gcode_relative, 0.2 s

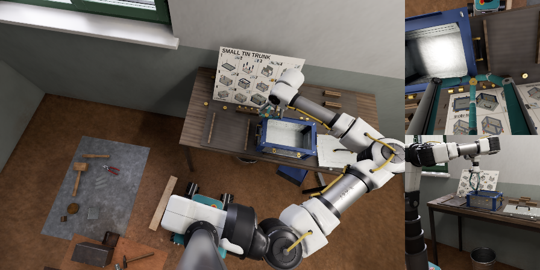R 577 -169 139, 3 0 -100, 55 83 2, 14, tips 0 -12 199, 13 8 199, -12 8 199. Base. Camera 44 9 1050, 34 11 -93, 29 -96 0

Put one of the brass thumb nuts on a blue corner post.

G91 G1 X-0.6 Y0.8 Z0.4 A-0.1 B0.1 C-24.0 S0.0
